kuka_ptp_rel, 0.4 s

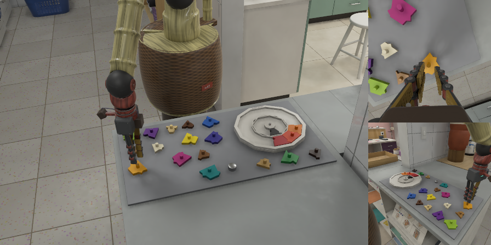R joints 50 39 22 77 1 42 -96, 460 -512 75, 1 1 -100, 71 -70 0, 23. Torso joints 316. Base. Camera 1355 -893 922, -67 44 -60, 58 81 -6

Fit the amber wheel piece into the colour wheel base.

PTP_REL {A1 0.06, A2 0.74, A3 0.07, A4 -0.45, A5 -0.27, A6 -0.09, A7 0.19}
